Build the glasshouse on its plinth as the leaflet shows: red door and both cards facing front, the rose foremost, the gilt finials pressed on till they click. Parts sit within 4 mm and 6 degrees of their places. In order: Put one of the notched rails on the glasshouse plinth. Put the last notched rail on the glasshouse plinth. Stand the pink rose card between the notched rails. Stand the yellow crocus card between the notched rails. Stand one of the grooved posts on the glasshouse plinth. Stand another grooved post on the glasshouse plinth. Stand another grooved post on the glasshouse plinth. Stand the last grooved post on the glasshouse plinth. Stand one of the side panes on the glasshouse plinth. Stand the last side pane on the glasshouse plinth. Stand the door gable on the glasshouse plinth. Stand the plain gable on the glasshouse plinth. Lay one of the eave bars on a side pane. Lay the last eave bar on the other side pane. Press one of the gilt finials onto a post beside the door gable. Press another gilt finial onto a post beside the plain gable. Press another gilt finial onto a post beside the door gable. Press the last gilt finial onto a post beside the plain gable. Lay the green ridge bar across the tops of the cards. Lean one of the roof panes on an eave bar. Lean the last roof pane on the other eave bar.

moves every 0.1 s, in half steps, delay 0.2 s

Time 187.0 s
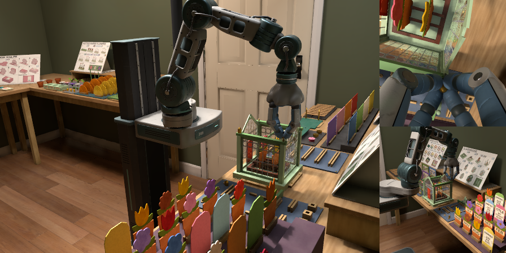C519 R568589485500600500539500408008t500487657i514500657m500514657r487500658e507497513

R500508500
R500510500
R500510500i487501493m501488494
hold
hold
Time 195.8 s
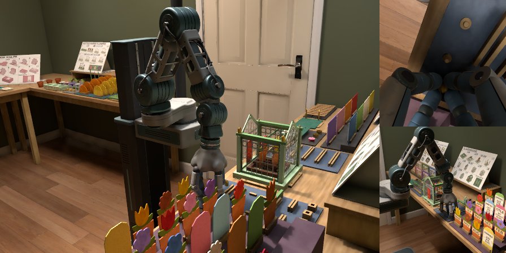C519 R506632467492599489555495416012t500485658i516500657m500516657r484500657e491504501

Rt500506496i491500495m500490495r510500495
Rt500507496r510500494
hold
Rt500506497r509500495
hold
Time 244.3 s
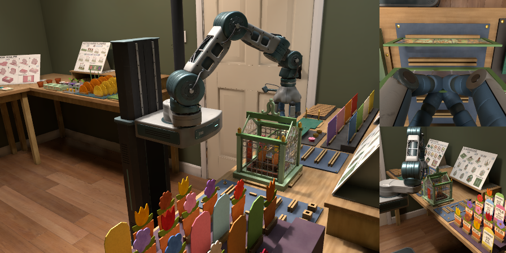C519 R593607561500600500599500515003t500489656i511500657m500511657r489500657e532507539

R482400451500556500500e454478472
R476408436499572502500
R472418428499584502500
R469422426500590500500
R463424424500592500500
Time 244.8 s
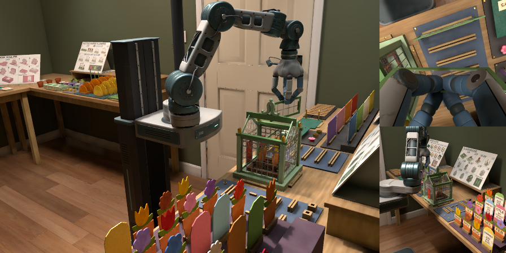C519 R590580553500600500598500483003t500489656i511500657m500511657r489500657e521500533

R456424426500592500500
R455432430499590502500
R458464437499584502500
R461506445502574501500
R476554466502548501500
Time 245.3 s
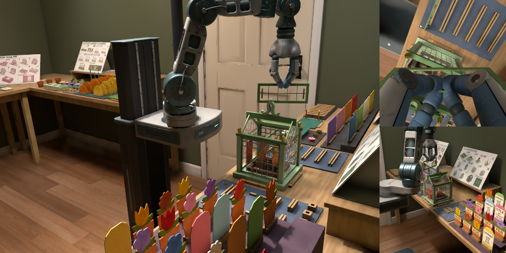C519 R579558532501600500549500413003t500489656i511500657m500511657r489500657e507495526

R490582487
R500580500
R500558500498500499500
R498528499
Rt500519488
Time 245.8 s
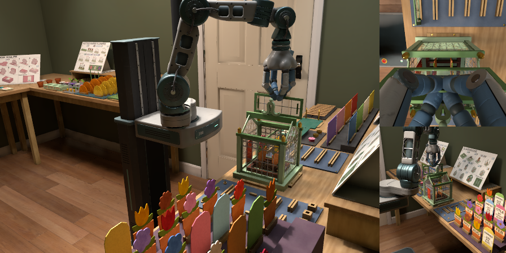C519 R574570525500600500514501401003t500489656i511500657m500511657r489500657e503495524

hold
R500500500
hold
R500504500t500516490i471500480m500471479r528500480
R500510497500498500500t500515491i474500482m500473481r526500482
R501514496t500513492i476500484m500475483r524500484
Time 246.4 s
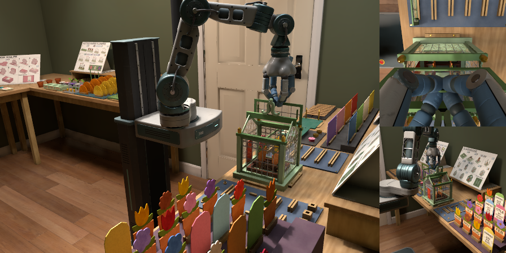C519 R574574525500600500514500401003t500489656i511500657m500511657r489500657e503495524

R501514498t500513493i477500485m500476484r523500485
R501514498t500512493i478500486m500477485r522500486
R498512499t500512494m500478486r521500487
R495508494t500511494i479500487
R493504490r520500487
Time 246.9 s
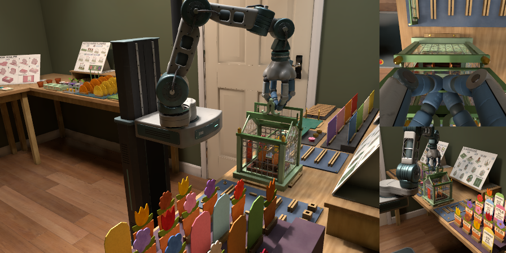C519 R574578524500600500515500401003t500489656i511500657m500511657r489500657e504496524

R490506487m500479487r520500488
R488506486i480500487
R491506488
Ri480500488
hold
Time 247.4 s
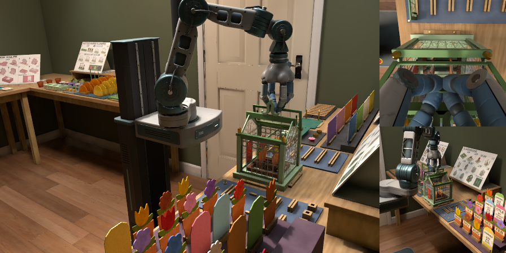C519 R572579521501600500515500401004t500489656i511500657m500512657r488500657e502495524

R498502499
hold
Rt500508496i485500491m500484490r516500491
R498502496t500503499i495500497m500494497r505500497
R496504495t500499500i501500500m500501500r499500500
Rt500497500i503500500m500503500r497500500
Rt500495500i505500500m500505500r495500500
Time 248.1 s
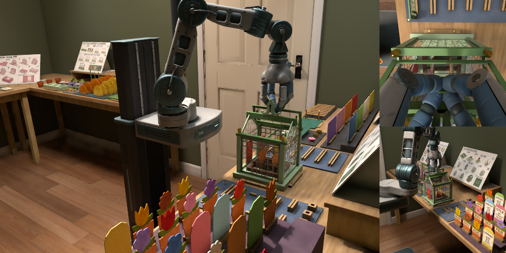C519 R572579521501600500515500401005t500488656i512500657m500512658r488500657e501495523

Rt500486500i513500500m500513499r488500499
Rt500485501i515500501m500514499r487500499
Rt500492501i509500501m500508500r492500500
Rt500499501i503500501m500502500r498500500
Ri499500500
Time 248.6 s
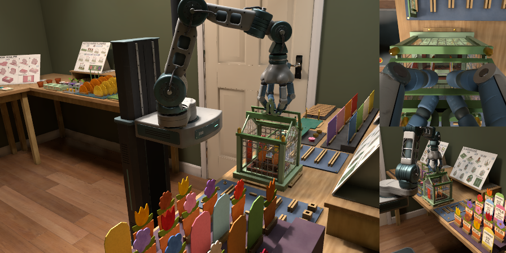C519 R571579520500600500515500401029t500476657i523500657m500524658r477500657e501495523

R502500504t500488500i512500500m500511500r488500500
R507500510t500476500i524500500m500524500r476500500
R512500514t500470500i531500500m500530500r469500500
R510500513
R507500508
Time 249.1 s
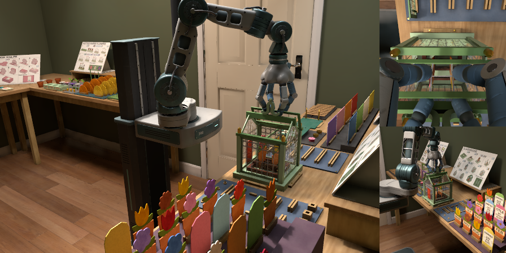C519 R571579521500600500515500401045t500468658i531500658m500531658r469500658e502495524

hold
hold
hold
R498498499m500501500
R498496499
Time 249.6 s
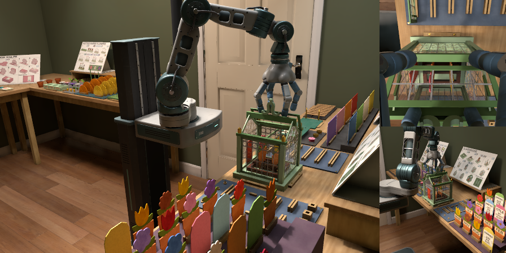C519 R573579523500600500515500401096t500442658i558500658m500558658r442500657e504496524

R498494499
R498494499
R498492499
R498490499
R500484500
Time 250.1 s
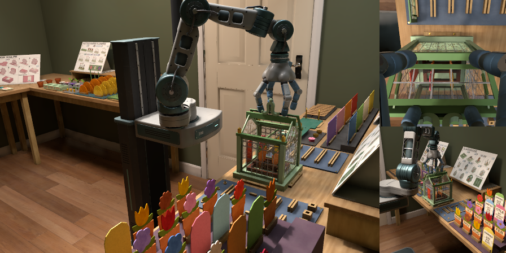C519 R573578523500600500515500401097t500442658i558500658m500558658r442500657e503495524

R500478500
R500482500
hold
hold
hold
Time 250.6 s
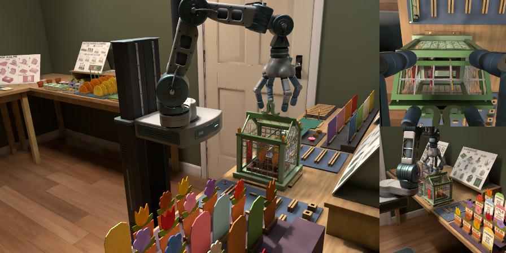C519 R573574523501600500515500401097t500442658i558500658m500558658r442500657e502495524

R503498510500490500500t500512500i488500500m500488500r512500500
R506498522500478500500
R508510542500460500500t500512500i488500500m500488500r512500500e511510511
R512524557500446500500t500512500i488500500m500488500r512500500
R513536568500434500500t500512500i487500500m500487500r512500500
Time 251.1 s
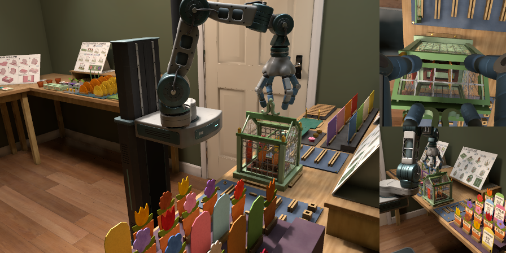C519 R574574526501600500525500403077t500452658i549500658m500549658r451500658e502495524

R518542575500428500500t500513500i487500500m500487500r512500500
R519546577500424500500t500512500i487500500m500487500r512500500
R516546578500424500500t500506500i494500500m500494500r511500500
R514546577500424500500t500505500i494500500m500494500r505500500
R516548578500426500500t500502499i498500499m500497499r501500499
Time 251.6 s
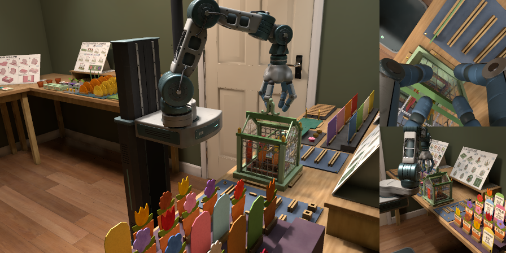C519 R578583542500600500573500431045t500469658i533500658m500533658r466500658e510497529

R515548575500428500500t500506498i492500497m500492497r506500497
R513550571502430501500t500501500i498500500m500498500r502500500
R514552561503440500500
R512552550501452498500t500498501
R505546529501470498500
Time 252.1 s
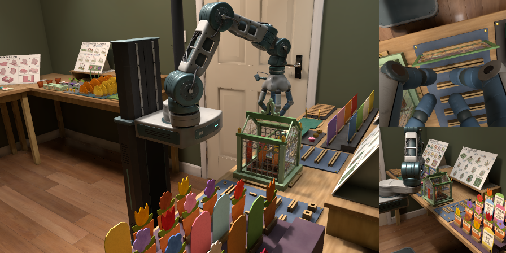C519 R582597563499600500600501497031t500475657i526500657m500525657r474500656e521501537

R501536511
R500520500
hold
hold
hold
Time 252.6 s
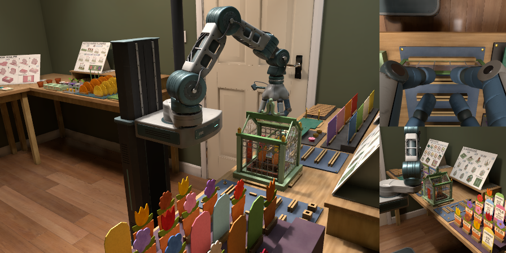C519 R583606569500600500599500515033t500474658i527500658m500527658r473500657e528504542

R498516499
R498532499e508516506
R500546500e515522509
R500548500500502500500e515524509
R500544500e512518507
R500530500e509510505
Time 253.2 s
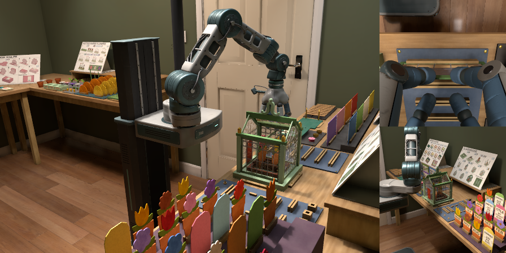C519 R583612568500600500599500514033t500474658i527500658m500527658r473500657e529507543

R498514499
R500506500
R500500500
hold
hold
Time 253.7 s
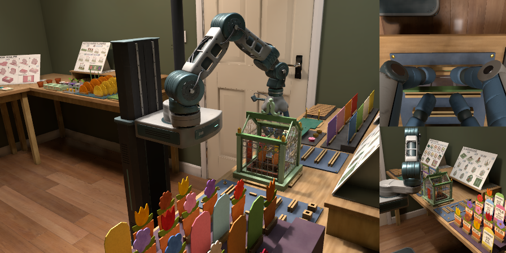C519 R583619569500600500599500513033t500474658i527500658m500527658r473500657e532510544

Rt500505500i495500500m500494500r505500500
hold
Rt500505500i494500500m500494500r505500500
Rt500505500i494500500m500494500r505500500
Rt500505500i494500500m500494500r505500500
Rt500505500i494500500m500494500r505500500
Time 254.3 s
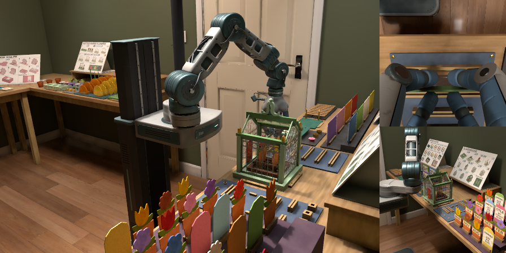C519 R583619569500600500599500513023t500479658i522500658m500521658r478500657e532509544

Rt500505500i494500500m500494500r505500500
Rt500505500i494500500m500494500r505500500
Rt500505500i494500500m500494500r505500500
Rt500501499i499500499m500499499r505500500
Rt500505498i492500496m500491496r506500497
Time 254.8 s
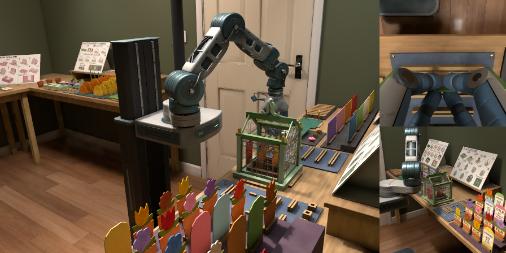C519 R583619569500600500599500513008t500486658i514500658m500513659r485500658e532509544

Rt500514492i479500487m500478486r519500488
Rt500522487i468500478m500467477r529500479
Rt500523485i466500475m500465474r532500476
Rr531500477
hold
Rt500521486
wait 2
R500480500
R500456500
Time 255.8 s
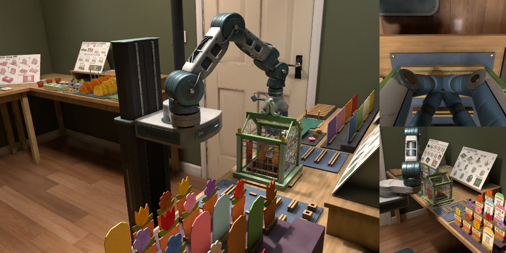C519 R583619569500600500599500513002t500489656i511500657m500511657r489500656e532509544

R500426500
R500406500
R501392498500498500500
R499388494500496500500
R495388484499490502500
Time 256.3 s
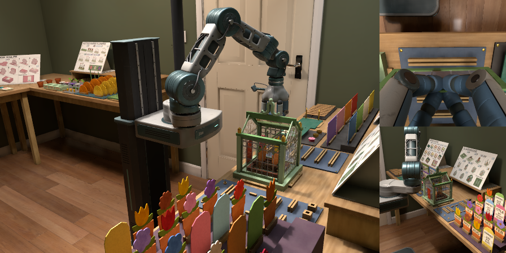C519 R583608568500600500599500513002t500489656i511500657m500511657r489500656e526504541

R488392473499482502500
R481398455499470502500
R476408439500460500500
R472420425500452500500
R469430416499446502500
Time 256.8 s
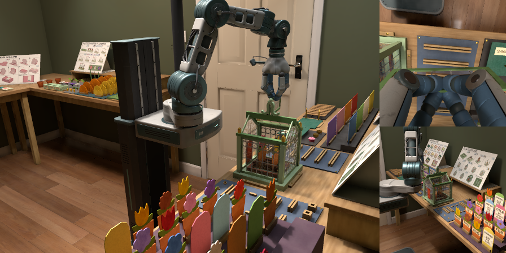C519 R581577563500600500596500526002t500489656i511500657m500511657r489500656e516497535

R466438410499440502500
R464444406499438502500
R462446405499438502500
R464446406497440500500
R466446410497440500500
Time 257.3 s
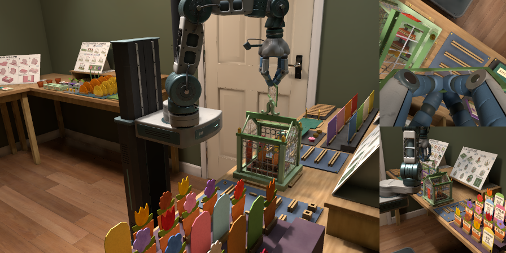C519 R574560544500600501576499565002t500489656i511500657m500511657r489500656e502493527

R466448413499442502500
R467452412499442502500
R465456408500438500500
R465484408500438500500
R466524413500444500500
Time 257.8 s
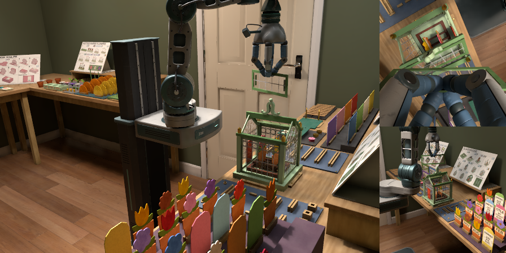C519 R564546521500600500532500595002t500489656i511500657m500511657r489500656e492492524

R478568437499460502500
R489596469500480500500
R497608490
R498606499
R502586501498500499500m501466474
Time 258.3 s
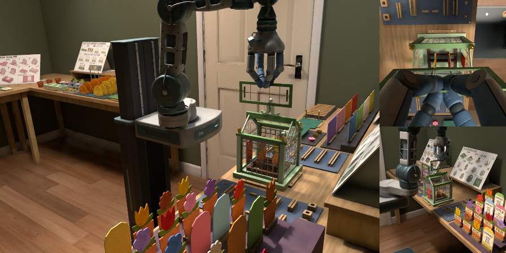C519 R556554501500600501486499599002t500489656i511500657m500511657r489500656e487492522

R500560500
R500532500
R499512502m501466475
Rm501466475
Rm501466474
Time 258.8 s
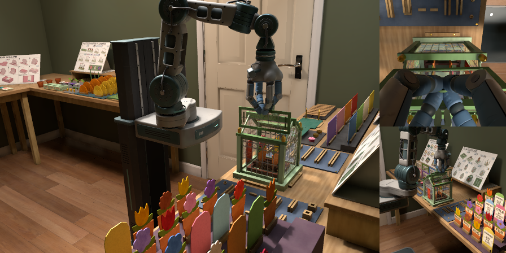C519 R556574500500600500486500599002t500489656i511500657m500511657r489500656e489493521

Rt500520487m501466474
R500500500t500518489i470501479m502469478r527501481
R500504500t501516490i473501481m502472480r524501483
R499508502502502501500t501515491i475501483m502473482r523501485
R497510500t501514492i476501484m502475483r521501486
R497510500500502500500i477501485m502476484r520501487
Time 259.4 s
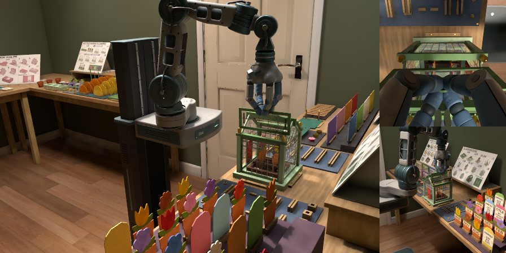C519 R556574500500600500486500599002t500489657i511500657m500511657r489500656e488493521

R500512500500502500500t501513493i477501486m502476485r520501488
R502512501i478501486m502477485r519501488
R502512501m502477485r519501488
R504510505t501512493i479501487m502477486
R507506510i479501487m502477486r519501489
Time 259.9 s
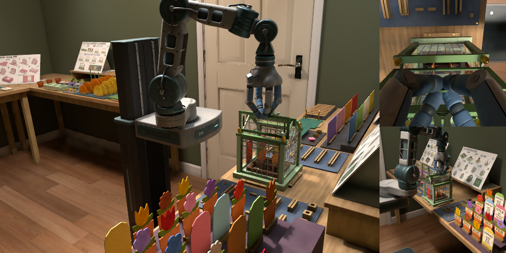C519 R555577501500600501488499599003t500489657i511500657m500511657r488500656e489493521

R510506513i479501487m502478486r518501489
R511506516i479501487m502478486r518501489
R507506513t501512494m502477486
R505504506t501512494i479501488m502477486
Rt501512494i479501488m502477486r519501488
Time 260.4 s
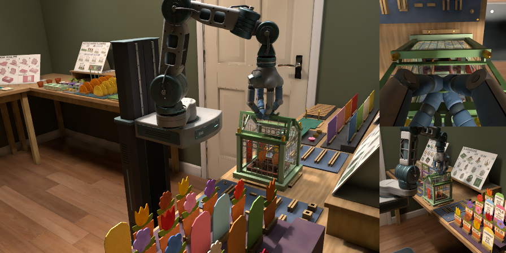C519 R557579503499600501488499599003t500489656i511500657m500511658r488500657e491493521

Rt501512494i479501488m502477486r519501488
Ri479501487m502477485r519501488
Rt501510495i482501490m502480488r517501490
R502504504t500504498i492500496m501491495r507500496
R504504505t500499500i501500500m500501500r499500500
Rt500497500i503500500m500503500r497500500
R502504501t500495500i505500500m500504500r496500500
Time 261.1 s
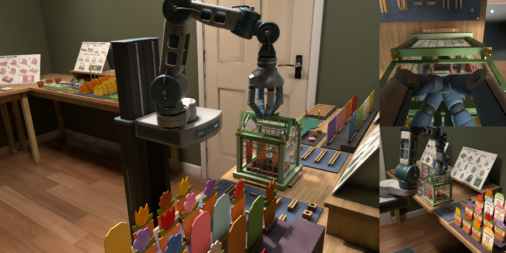C519 R558579504499600500488500599004t500488657i512500657m500512658r487500657e491493521

Rt500486500i513500500m500513499r488500499
Rt500485500i515500500m500514498r487500499
Rt500492500i510500500m500509499r492500500
Ri503500500m500503499r498500500
Rm500499500
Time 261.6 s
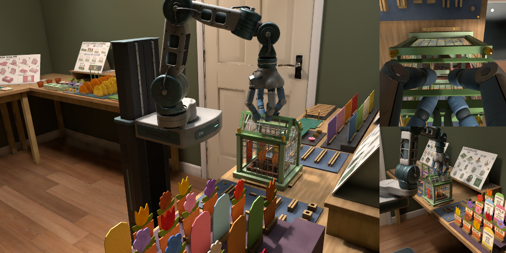C519 R558579504500600501488499599028t500476657i523500657m500523658r476500657e492493521

R498500496t500489500i511500500m500511500r489500500
R495500491t500477500i523500500m500523500r477500500
R490500487t500470500i530500500m500531500r469500500
R490500487t500478500i523500500m500523500r477500500
R492500491
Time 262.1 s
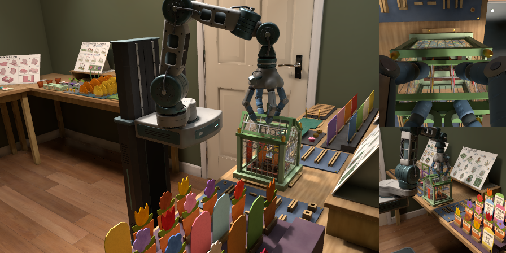C519 R557579503500600501488499599063t500458657i540500658m500540657r460500657e491493521

R498500496
hold
hold
R500500500
hold
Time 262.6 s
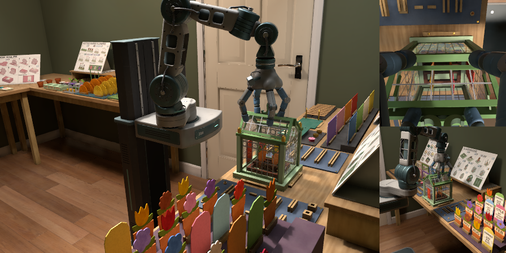C519 R556579501500600501488499599097t500441657i558500658m500558657r442500657e490493521

hold
R500498500
R500496500
R502494501
R502494501
R502494501
R500492503
R500482503
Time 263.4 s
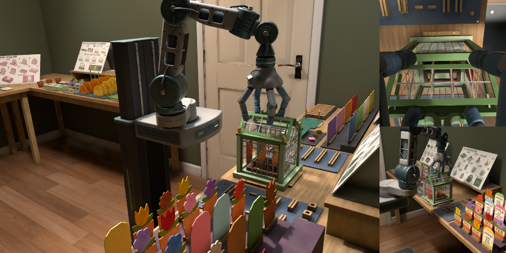C519 R556578502500600501488499599097t500441657i558500658m500558657r442500657e490493521

R500476500
R498484499
R500494500
hold
hold
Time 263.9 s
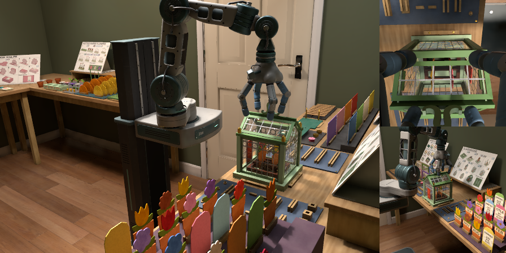C519 R556574502500600501488499599097t500441657i558500658m500558657r442500657e489493521

hold
R498484499
R495466496500502500500
R479448484500512500500
R462440471500524500500
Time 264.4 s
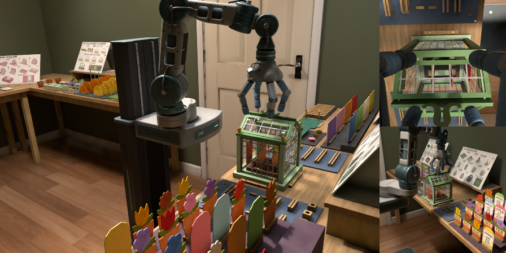C519 R556572502500600501488499599097t500441657i558500658m500558657r442500657e489493522

R447436457500532500500
R441436455499536502500
R441440455499536502500
R448446460500532500500
R459460468500526500500e478500499
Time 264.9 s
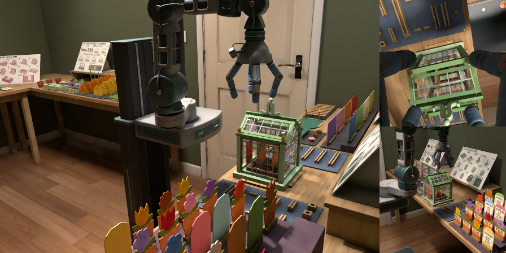C519 R544556493500600500512500599097t500441657i558500658m500558657r442500657e480492523

R471474478499518502500
R486486489
R498494496500502500500
hold
hold
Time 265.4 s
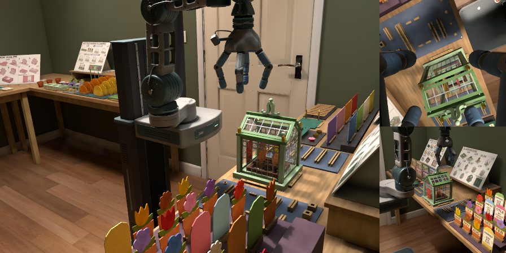C519 R536549487500600500529500596097t500441657i558500658m500558657r442500657e475492524

hold
hold
hold
hold
hold
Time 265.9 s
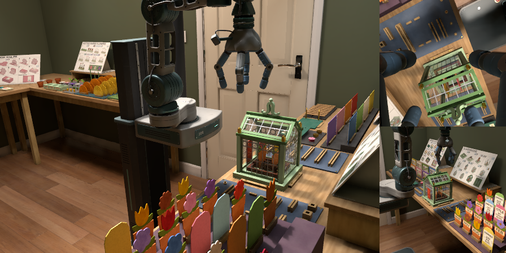C519 R536548487500600500529500596097t500441657i558500658m500558657r442500657e475492524

hold
hold
hold
hold
hold
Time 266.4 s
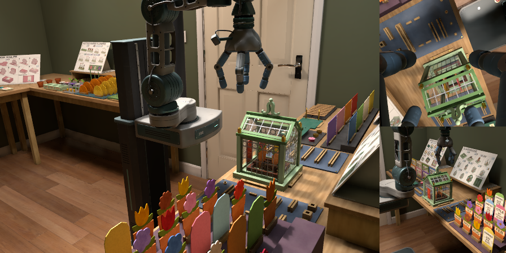C519 R536548487500600500529500596097t500441657i558500658m500558657r442500657e475492524

done
